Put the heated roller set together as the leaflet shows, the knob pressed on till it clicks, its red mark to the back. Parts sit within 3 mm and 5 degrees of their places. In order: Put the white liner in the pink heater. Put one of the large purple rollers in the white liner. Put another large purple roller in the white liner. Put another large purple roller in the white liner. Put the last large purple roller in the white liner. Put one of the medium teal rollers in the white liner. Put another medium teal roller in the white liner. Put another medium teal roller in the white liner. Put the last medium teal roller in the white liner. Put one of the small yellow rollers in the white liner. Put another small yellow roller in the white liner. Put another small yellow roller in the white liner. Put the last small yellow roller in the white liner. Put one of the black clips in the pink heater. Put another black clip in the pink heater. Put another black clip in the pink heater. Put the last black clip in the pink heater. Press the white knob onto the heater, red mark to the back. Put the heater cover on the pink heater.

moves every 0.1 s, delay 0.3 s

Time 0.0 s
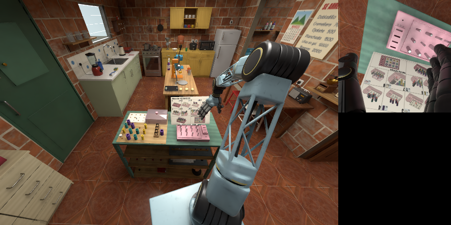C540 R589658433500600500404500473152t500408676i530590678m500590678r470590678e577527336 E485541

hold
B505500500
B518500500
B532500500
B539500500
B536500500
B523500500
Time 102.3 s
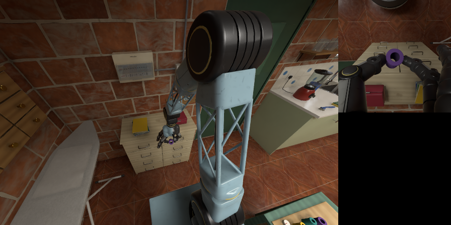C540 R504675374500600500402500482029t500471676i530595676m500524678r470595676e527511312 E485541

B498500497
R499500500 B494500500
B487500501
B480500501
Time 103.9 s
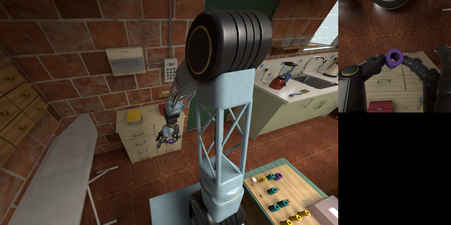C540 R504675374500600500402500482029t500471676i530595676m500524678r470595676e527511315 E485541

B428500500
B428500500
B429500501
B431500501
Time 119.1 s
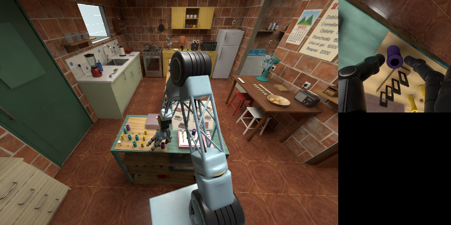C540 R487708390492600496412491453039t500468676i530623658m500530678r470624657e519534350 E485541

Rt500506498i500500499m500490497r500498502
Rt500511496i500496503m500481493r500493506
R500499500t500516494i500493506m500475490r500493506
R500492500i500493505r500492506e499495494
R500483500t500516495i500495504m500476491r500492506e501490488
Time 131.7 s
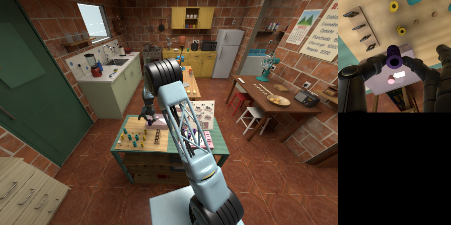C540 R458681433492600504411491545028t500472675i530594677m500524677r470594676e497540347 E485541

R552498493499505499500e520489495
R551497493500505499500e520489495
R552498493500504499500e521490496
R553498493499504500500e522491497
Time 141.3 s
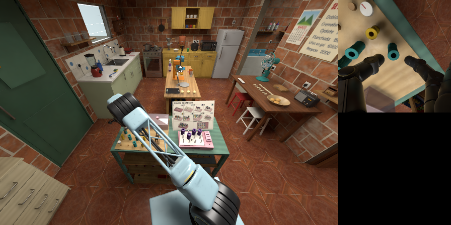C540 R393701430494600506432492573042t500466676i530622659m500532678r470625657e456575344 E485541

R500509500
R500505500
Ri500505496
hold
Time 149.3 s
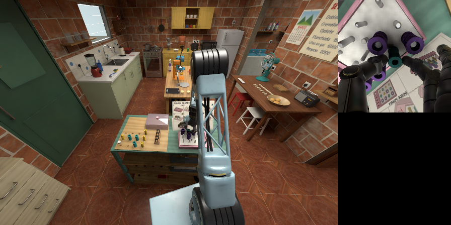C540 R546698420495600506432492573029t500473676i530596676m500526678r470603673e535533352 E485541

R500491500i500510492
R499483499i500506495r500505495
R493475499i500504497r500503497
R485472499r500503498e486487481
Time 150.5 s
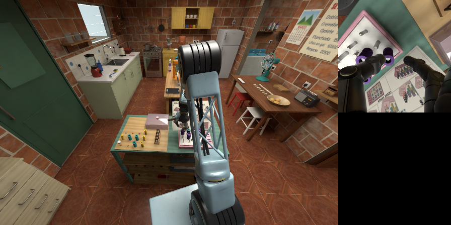C540 R523686418495600506432492573038t500468676i530624658m500530678r470624658e522527342 E485541

R448505497e472506496
R448505497e473507496
R448505496e473508495
R448504497501500501500e473509495
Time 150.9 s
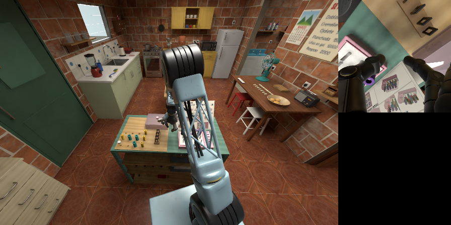C540 R500688417495600506432493573038t500468676i530623659m500530678r470624658e509530340 E485541

R448505497
R448505497
R448505497
R448505497
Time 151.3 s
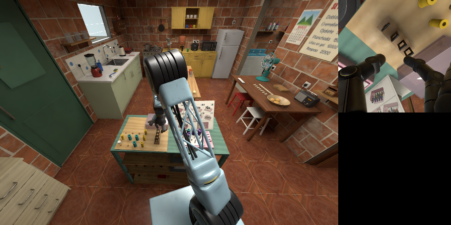C540 R477690415495600506432492573038t500468676i530623659m500530678r470624658e497533338 E485541

R448505497
R448505497e472515493
R448504497e471516493
R448504497e473517494
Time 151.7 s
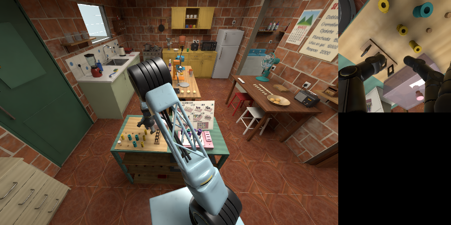C540 R454693414495600506432492573038t500468676i530623659m500530678r470623658e485539336 E485541

R449505496e474518494
R451505497
R456505497
R465505498
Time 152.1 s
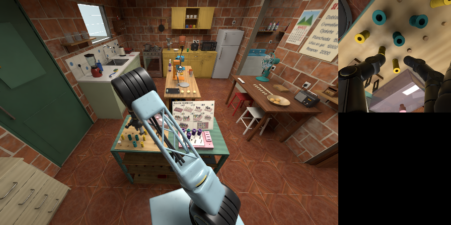C540 R431695413495600506432492573038t500468676i530623659m500530678r470623658e472546333 E485541

R478508499
R489510499
R497507500
hold
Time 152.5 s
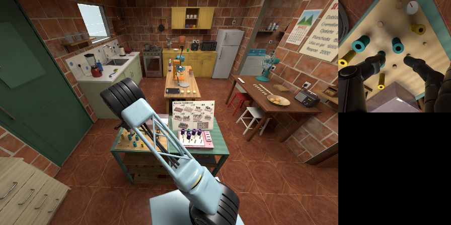C540 R412697411495600506432492573038t500468676i530623659m500530678r470623658e462554332 E485541

R500499500
hold
R500501500
R501505500
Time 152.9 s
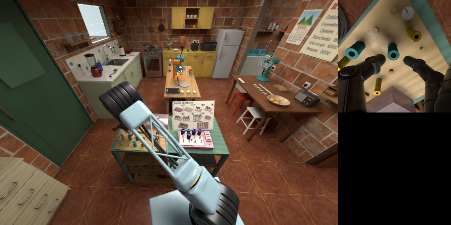C540 R409700411495600506432492573038t500468676i530623659m500530678r470623658e460557332 E485541

R501510500500499501500
R500513500
R501513500
R501511500
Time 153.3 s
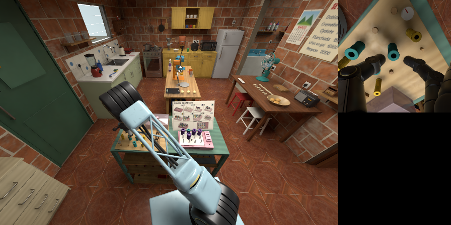C540 R409701411494600506432492573038t500468676i530623659m500530678r470623658e460557332 E485541

R500509500
R500505500
hold
hold
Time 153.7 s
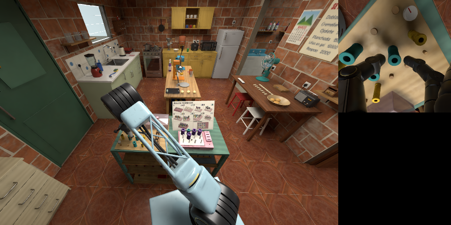C540 R409707411494600506431491572038t500468676i530623659m500530678r470623658e460560335 E485541

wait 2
Rt500504500i500502498m500497501
Rt500505500m500494501
Rt500505500m500491500
Rt500505500m500494500
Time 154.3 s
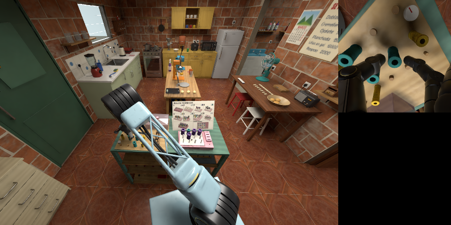C540 R409708411494600506431491572038t500468676i530623659m500530678r470623658e459561335 E485541

Rt500505500m500495500
Rt500504499i500502498m500494498
Rt500509497i500499501m500484494r500498502
Rt500515494i500495504m500475489r500494505
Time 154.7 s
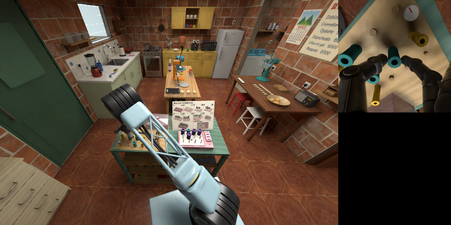C540 R409708411494600506431491572027t500473676i530622659m500524679r470623658e459561335 E485541

R500495500t500516493i500492506m500475489r500490508
R501486500t500517494i500491507m500475490r500491507
R502474500t500516494i500492506r500492506
R505464500i500492505r500492505e508480487
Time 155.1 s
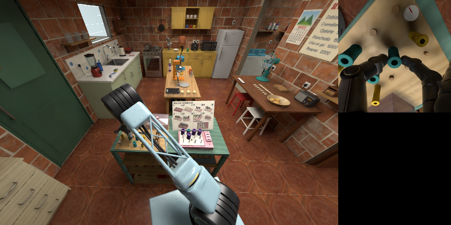C540 R409708411494600506431491572024t500475676i530618663m500522678r470620662e459561335 E485541

R512459500i500496503r500493505
R522460499i500497502r500494504
R535467499i500496502r500495503
R545478499i500499500r500499500
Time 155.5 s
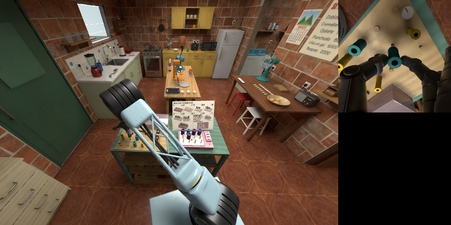C540 R410695411493600506431491572023t500475675i530608670m500522678r470609669e462554332 E485541

R550488499i500499501r500500499
R553494499i500496502r500498501
R554497498i500496502r500495503
R554497498i500500499r500494503e523484499
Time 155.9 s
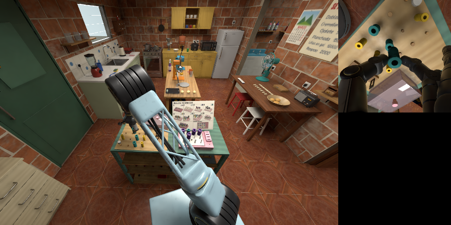C540 R427683411493600507431490572023t500475675i530605672m500522678r470604672e473542328 E485541

R554497498i500498501r500497502e523485499
R554498499i500496502r500498501
R554498499
R554497499
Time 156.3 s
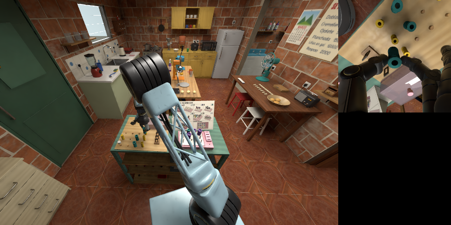C540 R450681410493600507431490572023t500475675i530603673m500522678r470599675e485533328 E485541

R554497498500501499500i500497501
R554497498
R554497499
R554498498i500498501r500499500
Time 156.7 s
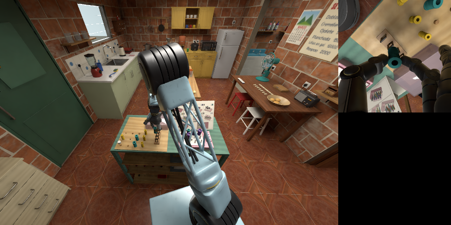C540 R474680410493600507431490572023t500475675i530598675m500522678r470598675e497527329 E485541

R554498498
R554497498e522494501
R554497499r500498501e521495501
R553497499
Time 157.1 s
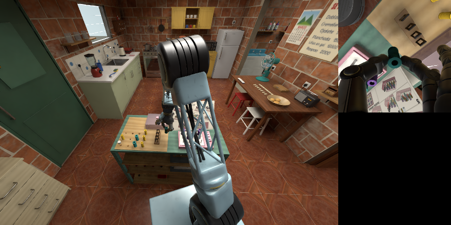C540 R498679409493600507432490572023t500475675i530595676m500522678r470597676e510523329 E485541

R549498498
R541498499
R529502499
R517508500
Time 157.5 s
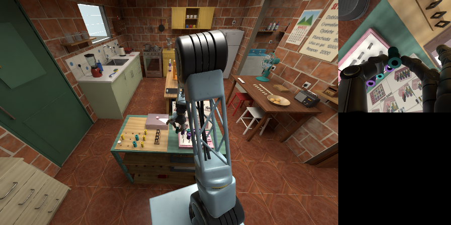C540 R521678408493600507432491572023t500475675i530594677m500522678r470595676e521520330 E485541

R508509500
hold
hold
hold
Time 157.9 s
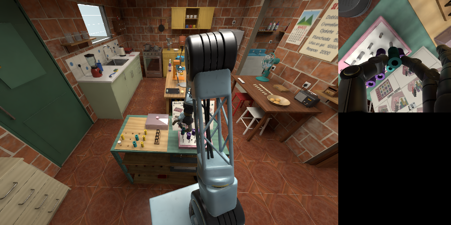C540 R532680408493600507432491573023t500475675i530594677m500522678r470595677e527520332 E485541

hold
R500506500500500499500
R500512499
R500513500499500499500
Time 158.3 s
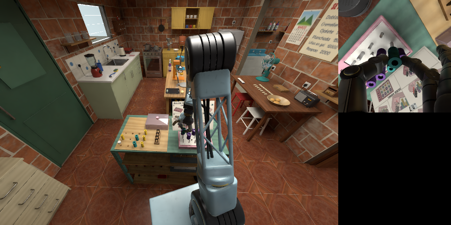C540 R532681408494600507432491573023t500475675i530594677m500522678r470595677e527521333 E485541

R500511500
R500509500
R500510500
R501513500
